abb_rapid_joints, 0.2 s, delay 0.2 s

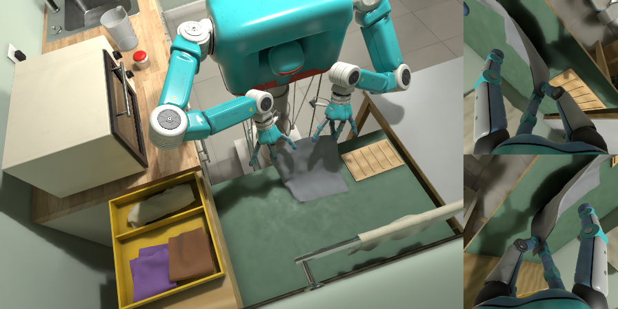R joints 85 45 -97 137 46 -78 115, 355 -120 908, 45 8 -89, 89 6 45, 0, tips 0 -9 126, 76 0 122, 0 3 127, -85 0 117. L joints 31 24 -47 137 23 -111 71, 350 100 911, 46 -17 -87, -89 -4 -46, 0, tips 0 6 126, 75 0 122, 0 -4 127, -76 0 122. Torso joints 462. Base. Camera 775 -259 1773, -48 0 -88, 25 96 -14
T_ROB_R: MoveAbsJ [85.1,44.8,-96.8,137.3,46.1,-78.4,114.6], vmax, fine, tool0;
T_ROB_R: g_MoveTo 0.0;
T_ROB_R: Set_thumb [0.0,-8.9,125.8];
T_ROB_R: Set_index [75.8,0.0,121.8];
T_ROB_R: Set_middle [0.0,3.5,126.6];
T_ROB_R: Set_ring [-85.4,0.0,117.3];
T_ROB_L: MoveAbsJ [31.3,24.4,-46.6,137.2,22.9,-111.1,71.4], vmax, fine, tool0;
T_ROB_L: g_MoveTo 0.0;
T_ROB_L: Set_thumb [0.0,6.4,126.1];
T_ROB_L: Set_index [75.5,0.0,122.0];
T_ROB_L: Set_middle [0.0,-4.4,127.2];
T_ROB_L: Set_ring [-75.7,0.0,122.0];
Set_torso [461.5];
Set_base [0.0,0.0,0.0];

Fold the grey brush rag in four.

T_ROB_R: MoveAbsJ [94.2,52.4,-91.5,129.8,69.3,-67.5,91.3], vmax, fine, tool0;
T_ROB_R: Set_thumb [0.0,15.8,109.7];
T_ROB_R: Set_index [76.3,0.0,121.7];
T_ROB_R: Set_middle [0.0,-31.2,102.2];
T_ROB_R: Set_ring [-85.2,0.0,117.7];
T_ROB_L: MoveAbsJ [49.7,28.5,-45.1,134.8,47.8,-115.6,92.6], vmax, fine, tool0;
T_ROB_L: g_MoveTo 0.2;
T_ROB_L: Set_thumb [0.0,-18.9,109.5];
T_ROB_L: Set_index [76.0,0.0,121.7];
T_ROB_L: Set_middle [0.0,29.1,103.6];
Set_base [0.1,0.0,0.0];
